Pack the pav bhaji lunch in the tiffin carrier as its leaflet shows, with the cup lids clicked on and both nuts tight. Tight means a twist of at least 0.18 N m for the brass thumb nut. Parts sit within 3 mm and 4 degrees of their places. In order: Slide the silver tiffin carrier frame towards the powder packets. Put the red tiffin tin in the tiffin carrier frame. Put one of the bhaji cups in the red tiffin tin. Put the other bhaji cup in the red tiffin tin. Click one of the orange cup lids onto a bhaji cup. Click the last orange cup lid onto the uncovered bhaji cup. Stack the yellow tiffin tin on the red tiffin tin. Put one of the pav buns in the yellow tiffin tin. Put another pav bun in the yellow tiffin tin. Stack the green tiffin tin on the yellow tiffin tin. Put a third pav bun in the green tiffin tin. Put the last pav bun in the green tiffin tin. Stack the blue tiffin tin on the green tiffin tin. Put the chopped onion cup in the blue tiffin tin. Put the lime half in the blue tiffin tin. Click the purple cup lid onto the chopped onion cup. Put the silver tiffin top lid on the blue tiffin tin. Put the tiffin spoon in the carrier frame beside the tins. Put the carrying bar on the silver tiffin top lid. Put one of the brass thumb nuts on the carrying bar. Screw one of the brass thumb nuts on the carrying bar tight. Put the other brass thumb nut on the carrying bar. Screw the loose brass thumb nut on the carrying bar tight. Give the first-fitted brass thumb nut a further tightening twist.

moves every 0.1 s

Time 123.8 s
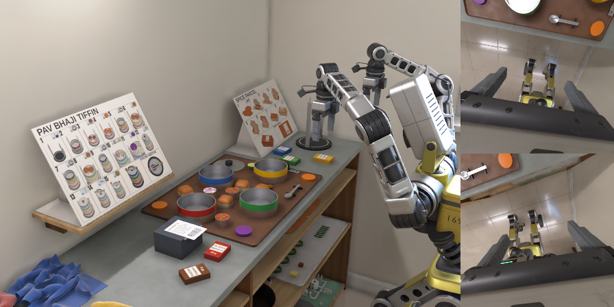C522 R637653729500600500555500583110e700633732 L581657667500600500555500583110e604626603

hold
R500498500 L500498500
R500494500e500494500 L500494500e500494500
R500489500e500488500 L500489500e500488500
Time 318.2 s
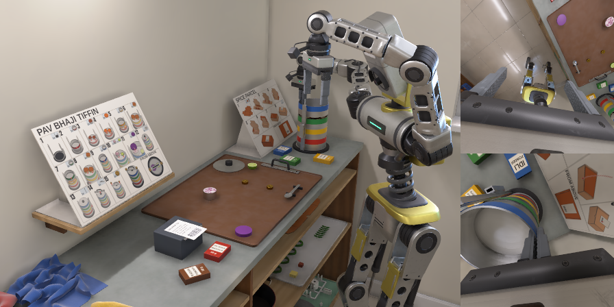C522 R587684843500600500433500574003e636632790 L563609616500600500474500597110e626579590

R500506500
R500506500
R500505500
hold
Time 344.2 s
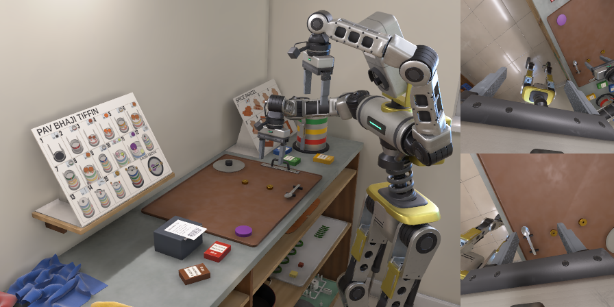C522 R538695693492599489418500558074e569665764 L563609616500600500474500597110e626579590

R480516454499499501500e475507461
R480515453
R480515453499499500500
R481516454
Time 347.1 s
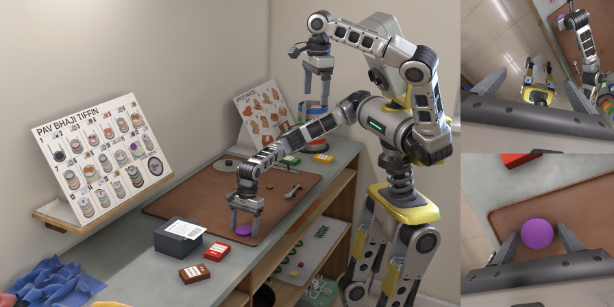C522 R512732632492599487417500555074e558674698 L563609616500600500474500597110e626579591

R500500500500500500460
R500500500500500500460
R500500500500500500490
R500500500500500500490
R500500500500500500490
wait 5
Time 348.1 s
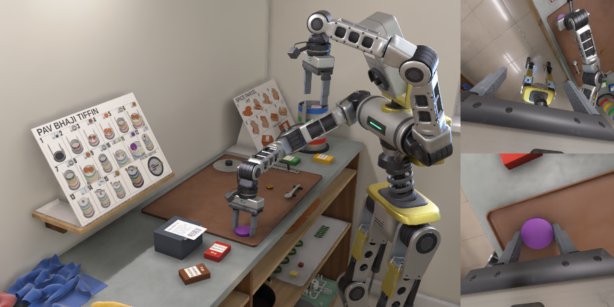C522 R512732632492599487417500555057e558674698 L563609616500600500474500597110e626579591

R500484500
R501467502
R504457510
R509457521
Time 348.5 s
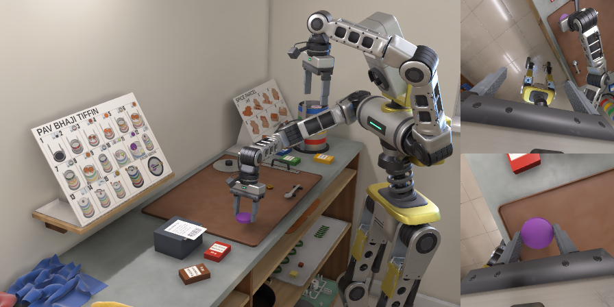C522 R513718635491599487417500555057e555671702 L563609616500600500474500597110e626579590

R514465533
R519476543500501499500
R521483547
R522486548e504501550
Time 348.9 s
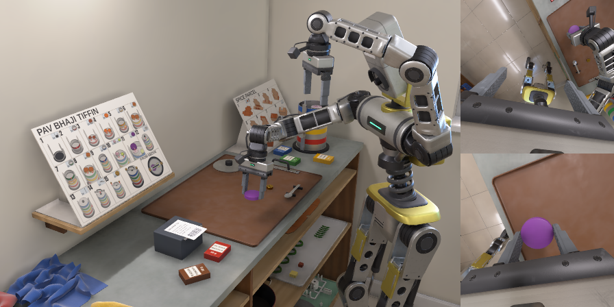C522 R522707653491599486417500556057e554672722 L563609616500600500474500597110e626579590

R522487548501501499500
R522487549
R522487549
R522487549500501499500
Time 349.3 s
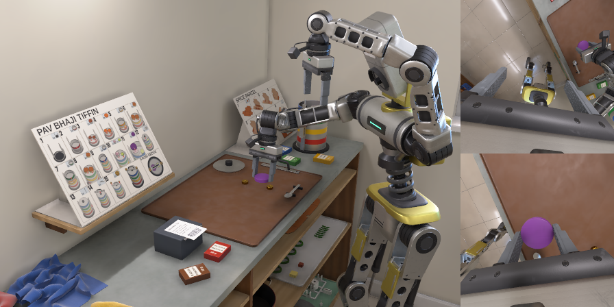C522 R531700675491599487418500557057e558671743 L563609616500600500474500597110e626579590

R521486548
R521486548
R522487549
R522487549
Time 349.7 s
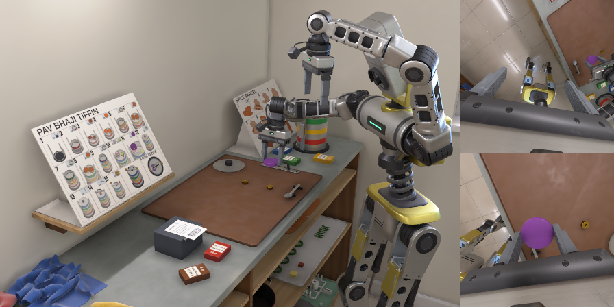C522 R541694696491599487418500557057e569667764 L563609616500600500474500597110e626579590

R522486548500501499500
R522486548
R521486548
R521486548500501500500
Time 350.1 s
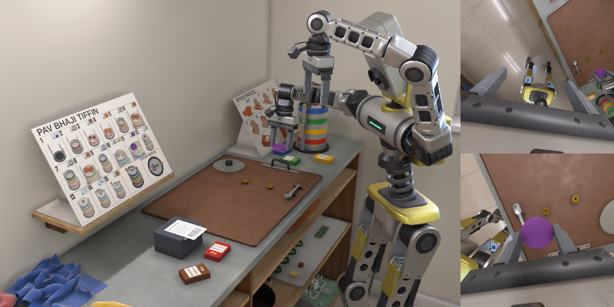C522 R550688718491599487419500558057e588654783 L563609616500600500474500597110e626579590

R521486548
R521486548e569445517
R521485548500501499500e567455506
R521485549e564465498
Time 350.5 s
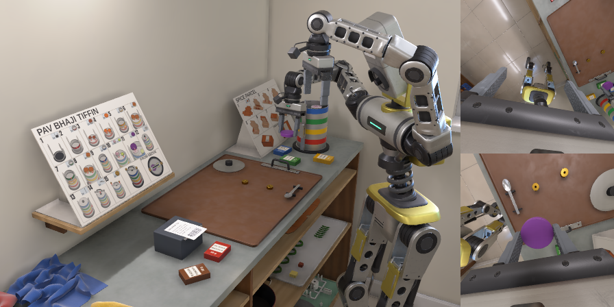C522 R560682739491599487420501559057e618632791 L563609616500600500474500597110e626579590

R521486549501501500500e559475493
R521486548e552486491
R521486548
R521486549
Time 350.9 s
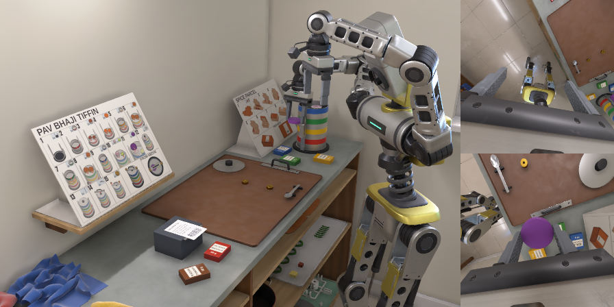C522 R568676758490599487420500560057e642624787 L563609616500600500474500597110e626579590

R521486548500501499500
R521486548
R521487548501501500500
R522487548
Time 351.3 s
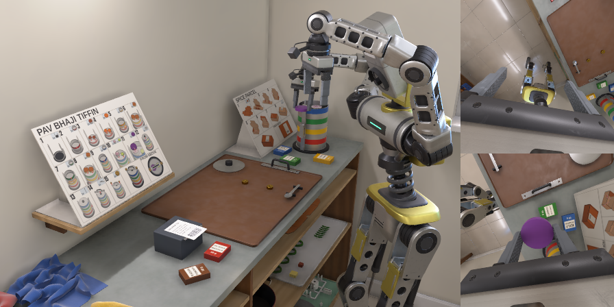C522 R579669782490599487421500561057e654624783 L563609616500600500474500597110e626579590

R522488549
R521491549
R521493550501501499500
R521495550
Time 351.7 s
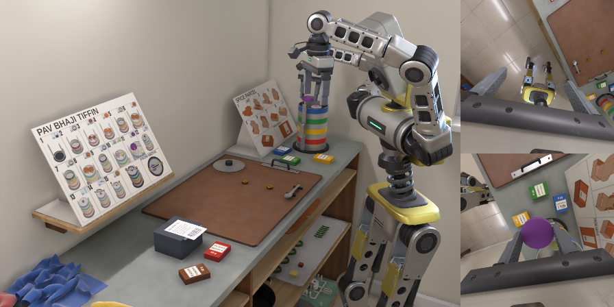C522 R587665801490599487421500562057e658625781 L563609616500600500474500597110e626579590

R521498550
R521501550501501500500
R520501549
R520502548
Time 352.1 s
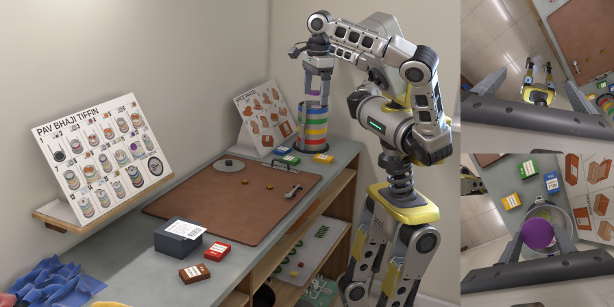C522 R598665826489599487422500563057e655626783 L563609616500600500474500597110e626579590

R516502539
R511501527501501499500
R505501514
hold
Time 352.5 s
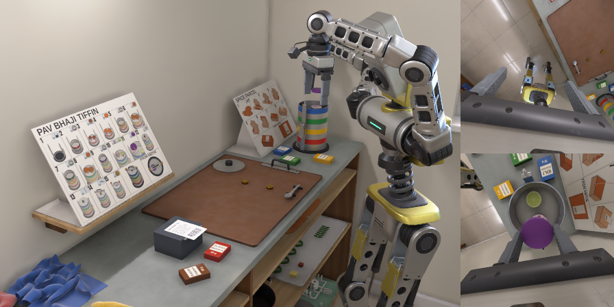C522 R603665836490599487423500563057e650627785 L563609616500600500474500597110e626579590

hold
hold
R499511501
R500523501
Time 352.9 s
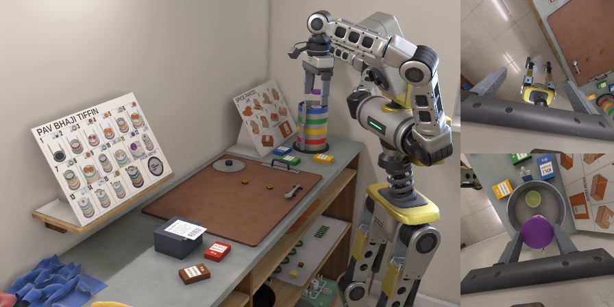C522 R602669836490599488422500563057e650628786 L563609616500600500474500597110e626579590

R500529501
R500529501
R500526501
R500522501
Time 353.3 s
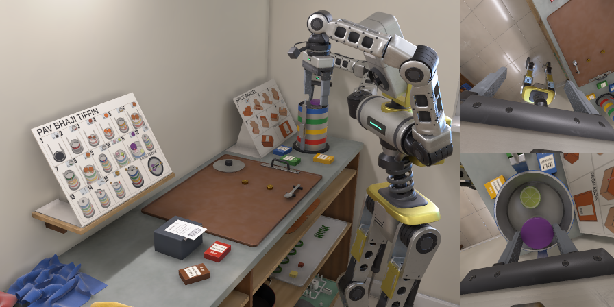C522 R602681836490599487423500563057e652633786 L563609616500600500474500597110e626579590

R500516500
R500511500
R500508500
R500510500
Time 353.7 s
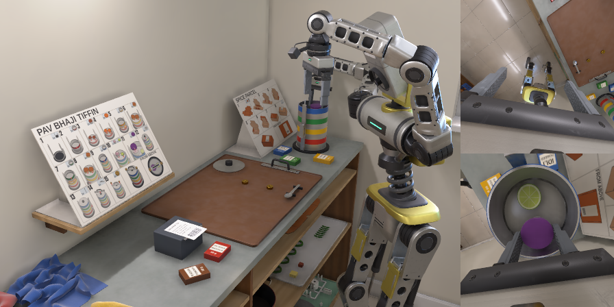C522 R602686836490599488422500563057e652635786 L563609616500600500474500597110e626579590

R500510501
R500511501
hold
hold
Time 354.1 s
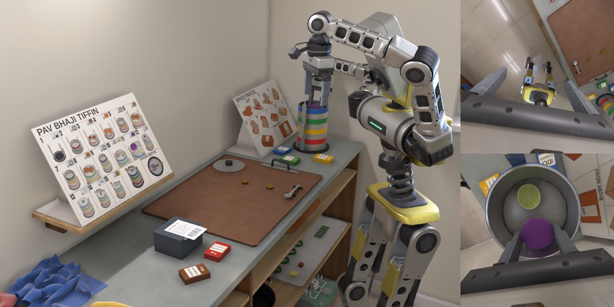C522 R603686836489599488423499563057e653636786 L563610615500600500474500597110e626579590

R500506501
R500502501
R500501501
hold
hold
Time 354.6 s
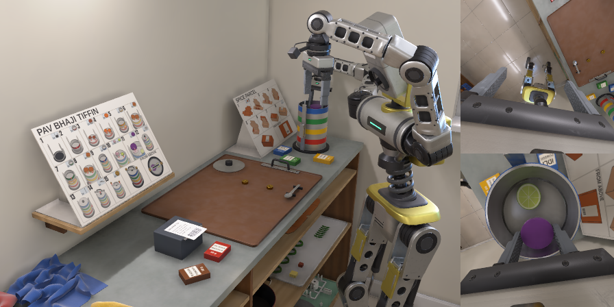C522 R602686836490599488422500563057e653636786 L563609616500600500474500597110e626579591

R500502500500500499510
R500502500500500500509
hold
hold
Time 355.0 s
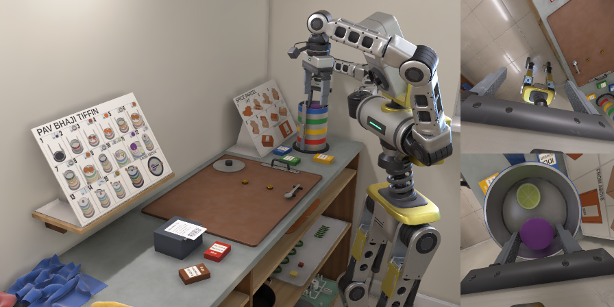C522 R603687836490599488422500563066e653636786 L563609616500600500474500597110e626579591

R500499500
Re499496500
hold
hold
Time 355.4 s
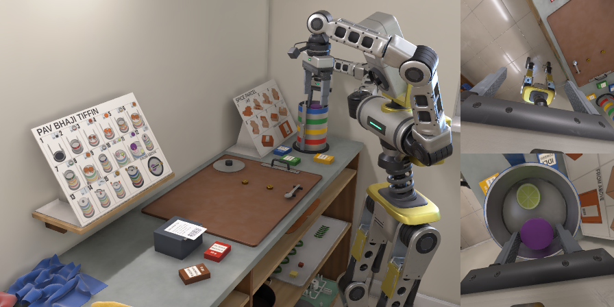C522 R602686836490599488422500563066e653635786 L563609616500600500474500597110e626579591

R500484500
R499468500
R495458496
R488456492500500499489
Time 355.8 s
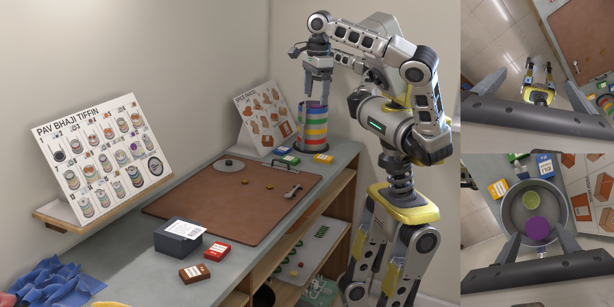C522 R601672835490599488423500563066e651631786 L563609616500600500474500597110e626579591

R475468484501501499500
R462483477501502499500
R456493473501502499500
R455498473501501499500e482494504
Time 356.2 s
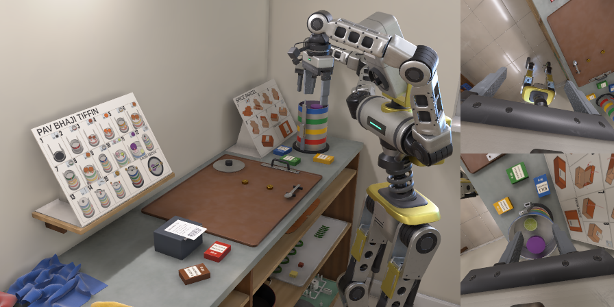C522 R584665825492599490424500565055e645626787 L563609616500600500474500597110e626579591

R456502473501501499500
R456506472501502499500
R456511473501502499500
R458515474501502499500
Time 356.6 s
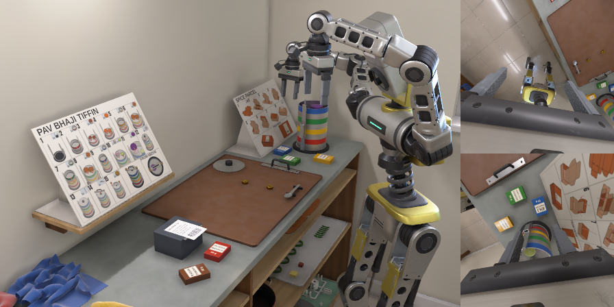C522 R565668813494599492426500567055e635625789 L563609616500600500474500597110e626579590

R459520475501502499500
R461524476501502499500
R461526476501502500500
R462527476501502500500
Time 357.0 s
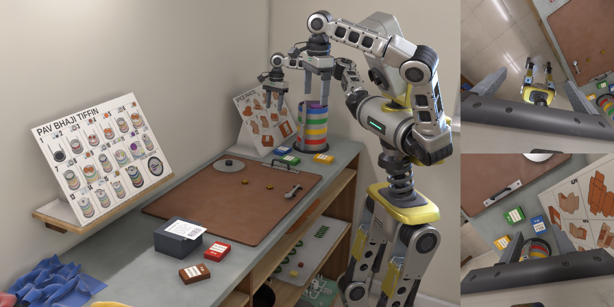C522 R549677803495600494428500569055e622630791 L563609616500600500474500597110e626579590

R462527476501501499500
R462528477502501499500
R462528477502502499500
R463527477501502499500
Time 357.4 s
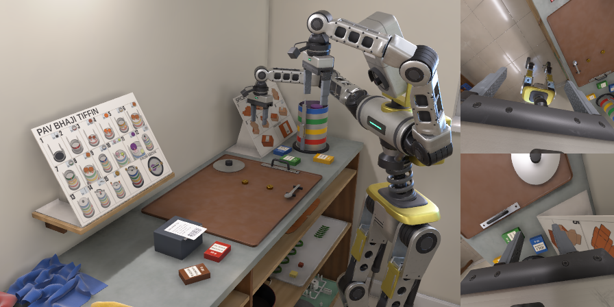C522 R532690793497600496430500571055e606640790 L563609616500600500474500597110e626579590

R463527477501502499500
R462528477501502499500
R462528477502502500500
R462527477502502500500
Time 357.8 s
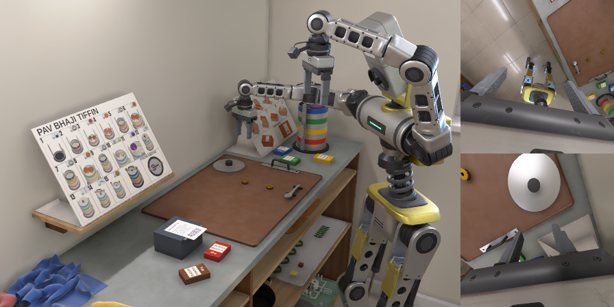C522 R514704781499600498432500573055e588654783 L563609616500600500474500597110e626579590

R463527477501501499500
R464526478501501499500
R471521482502501500500
R480514488502501500500
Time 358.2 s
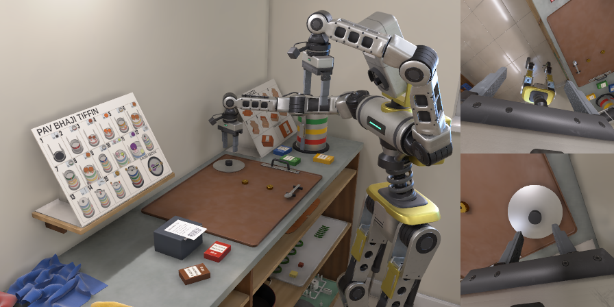C522 R500714772500600500434500575055e573662770 L563609616500600500474500597110e626579590

R490507495
hold
hold
hold
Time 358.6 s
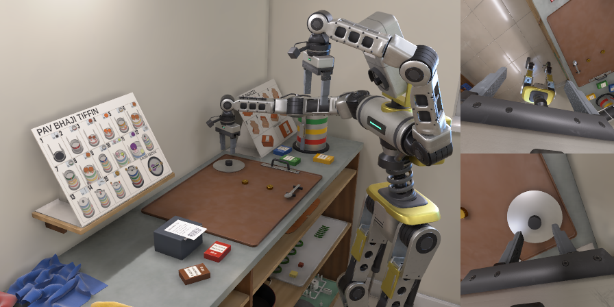C522 R498715771500600500434500575055e570663767 L563609616500600500474500597110e626579590

R502513498
R504526497499500501500
R503528498
R501524500
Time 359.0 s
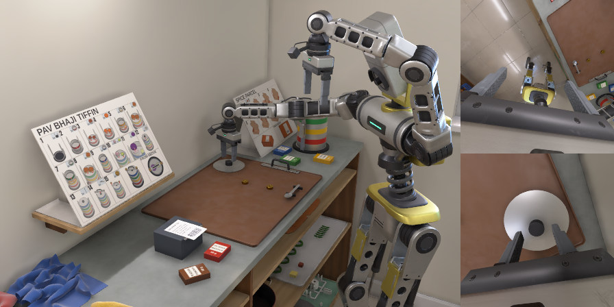C522 R499725771500600500434500575055e571666767 L563609616500600500474500597110e626579590

R500518499
R500511500
R501506501
hold
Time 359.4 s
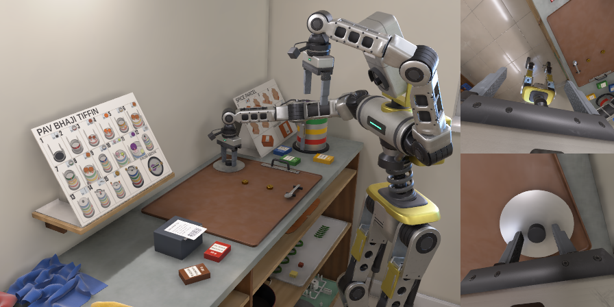C522 R499730771500600500434500575055e571668766 L563609616500600500474500597110e626579590

hold
R499499500500500500460
R500499500500500500460
R500500500500500500460
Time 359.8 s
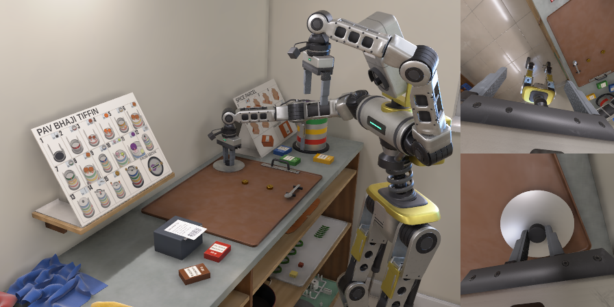C522 R499729771500600500434500575031e571668766 L563609616500600500474500597110e626579590

R500500500
hold
hold
R500484500
R502467501
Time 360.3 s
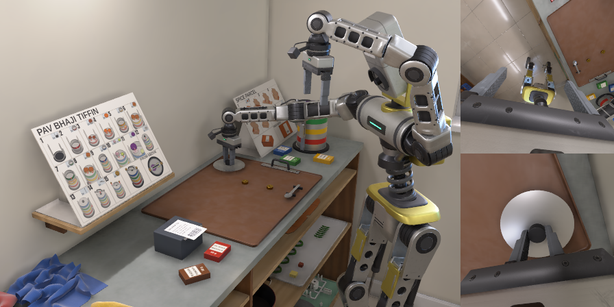C522 R499729770500600499434500575030e571667767 L563609616500600500474500597110e626579590

R508456504500502500500e508481516
R516453506500505500500
R526456511500508499500
R534462515499510499500
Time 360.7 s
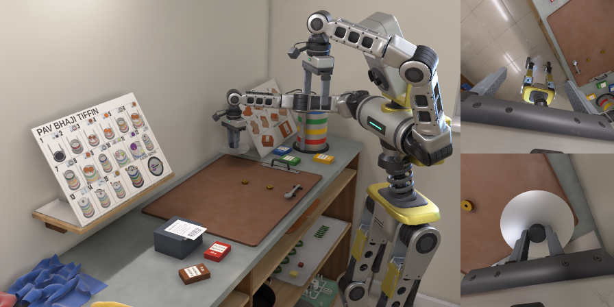C522 R504709773499600500438499578030e578659775 L563609616500600500474500597110e626579591

R540467518499511499500
R542469518500512500500
R543470518500512500500
R543471518499512499500
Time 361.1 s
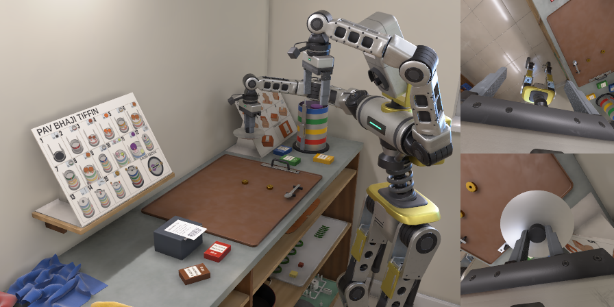C522 R524693781499600501454499589030e596648787 L563609616500600500474500597110e626579591

R542470518499512499500
R542470518500512499500
R542470518500512500500
R542471519499512500500e542475501
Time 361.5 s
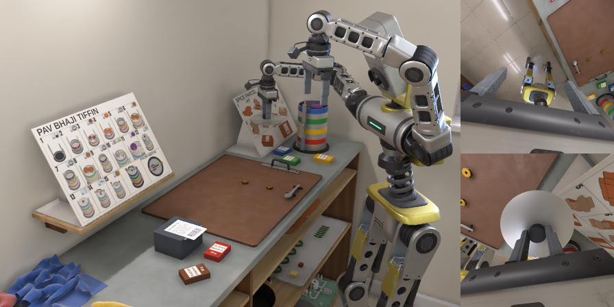C522 R540682788500600501469499595030e615633791 L563609616500600500474500597110e626579591

R542471519499512500500
R542472520499512499500
R543475522500513499500
R543478525500513500500
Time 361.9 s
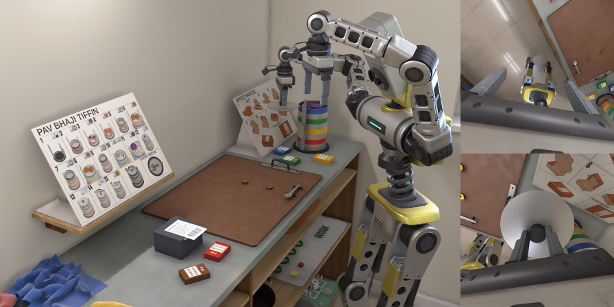C522 R559669797499600500487500599030e632625789 L563609616500600500474500597110e626579590

R542483529500512500500
R541488532500512499500
R540493535500512499500
R539497537500512500500
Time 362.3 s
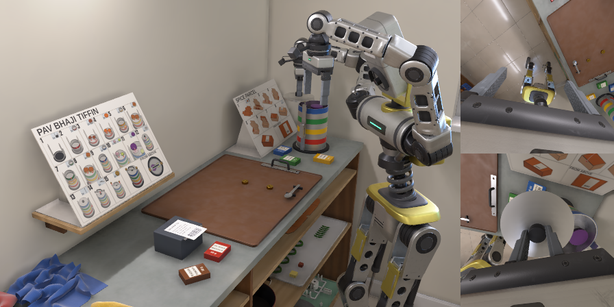C522 R580662812499600500509500600030e646622785 L563609616500600500474500597110e626579590

R538500538501512500500
R536501537501512500500
R529501530500510499500
R520501521500506499500
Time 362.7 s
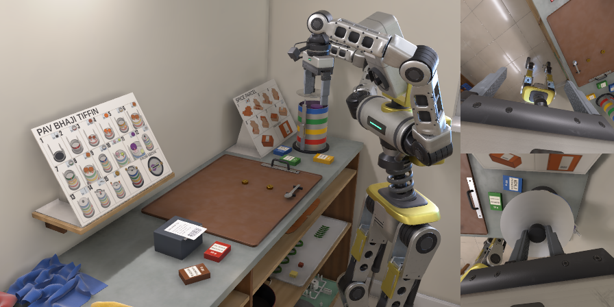C522 R595663828499600499526501597030e651622784 L563609616500600500474500597110e626579590

R510500511501503500500
hold
hold
hold
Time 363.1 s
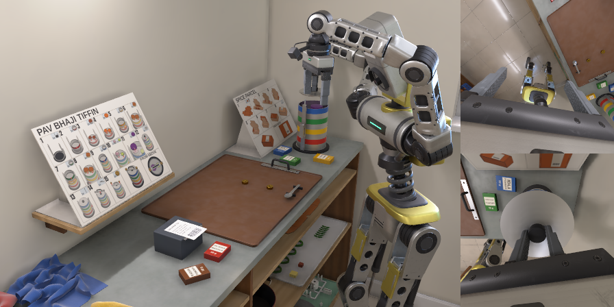C522 R598663830499600500528500596030e651622783 L563609616500600500474500597110e626579590

R499513500
R500526500
R500529500
R500527500
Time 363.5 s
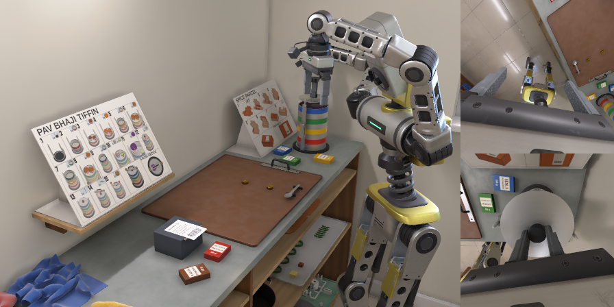C522 R598670831499600500528500596030e653626784 L563609616500600500474500597110e626579590

R500520499
R500511499
R500504500
R500501500
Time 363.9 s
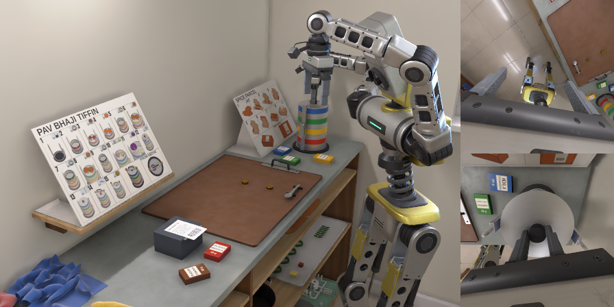C522 R598678830499600500528500596030e654628784 L563609616500600500474500597110e626579590

hold
hold
R500500500500500500515
hold
hold
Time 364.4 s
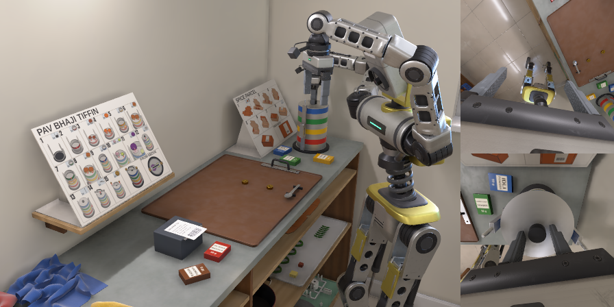C522 R598678830499600500528500596045e654628784 L563609616500600500474500597110e626579590

hold
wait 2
R499485497500499500500
R498471490500497499480
R493479474500491498500
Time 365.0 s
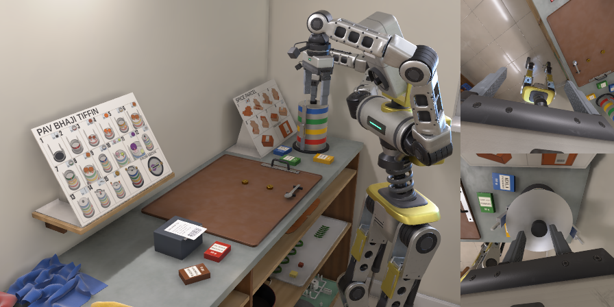C522 R597671828500600500526500596041e654626783 L563609616500600500474500597110e626579590

R488495458499485498500
R486508451499483497500
R486516450499482497500
R486519450499482497500
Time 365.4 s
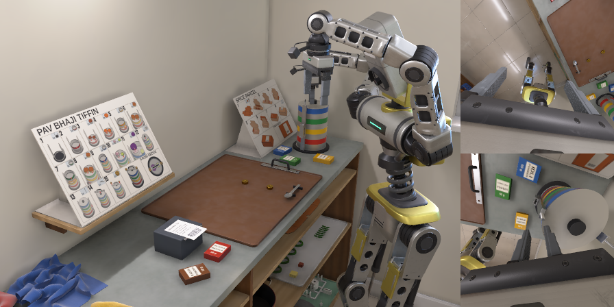C522 R592673808504600500501500600025e656625782 L563609616500600500474500597110e626579591

R486519450500483497500
R485519450500483498500
R485518450500482497500
R485518451500482497500
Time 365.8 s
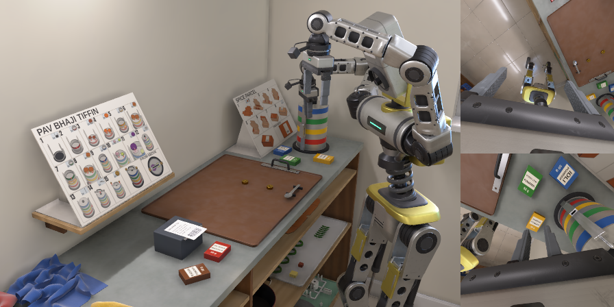C522 R586681789508600502478499598025e653626784 L563609616500600500474500597110e626579591

R486519451500483497500
R486519451500483498500
R485518451501482498500e461510513
R485518451501482498500e453516513
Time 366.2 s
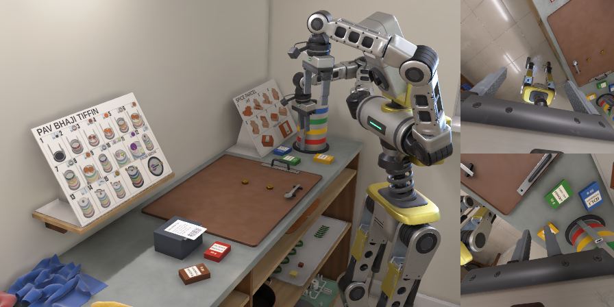C522 R579690764511599507450499586025e639628789 L563609616500600500474500597110e626579591

R485519451501483497500
R485518452502483497500
R486518452502484497500
R487518453504486495500
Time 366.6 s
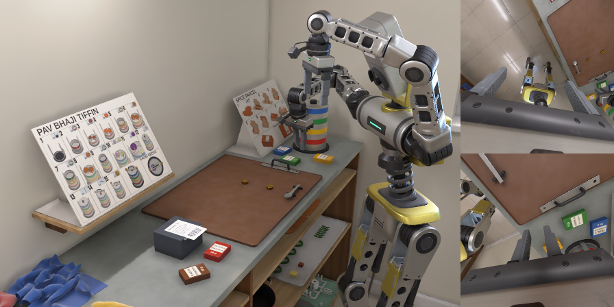C522 R573697746513598513431500572025e611639791 L563609616500600500474500597110e626579590

R488517455507487493500
R488515460510490492500e428545464
R490513465511493492500e439530459
R491511466512494491500e444508455
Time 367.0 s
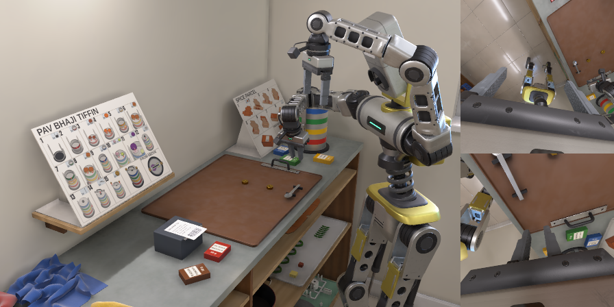C522 R568704727520594528420500559025e579657777 L563609616500600500474500597110e626579591

R492511467514495490500e447493450
R491511468515495490500e453490445
R491511468515495490500e461492443
R492509472514496492500e470492444
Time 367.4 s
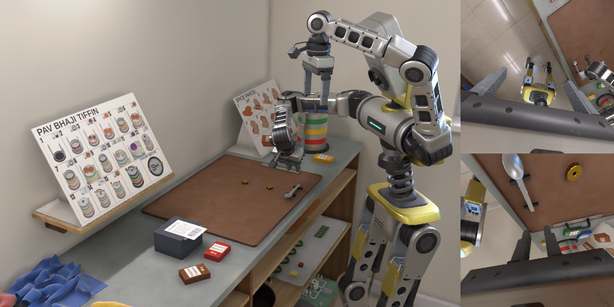C522 R563710711532579552415500552025e558655752 L563609616500600500474500597110e626579591

R494506478511497494500e481494457
R496504486506498497500e490496473
R498502494502499499500e496498488
Re499499497
